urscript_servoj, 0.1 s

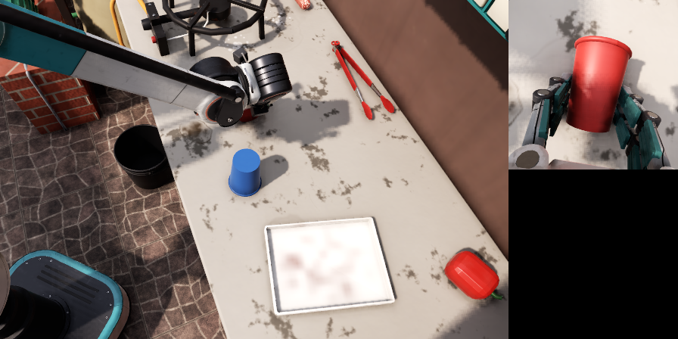R joints 44 67 132 29 87 -84, 678 -458 37, 37 31 -88, 64 -77 -1, 64. Torso joints 210. Camera 132 -673 770, 46 15 -88, 40 -92 5
servoj([0.7689, 1.1729, 2.3081, 0.5010, 1.5197, -1.4743])
rq_move(118)
set_torso([0.210])

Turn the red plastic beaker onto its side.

servoj([0.7678, 1.1726, 2.3110, 0.4989, 1.5166, -1.4749])
rq_move(126)
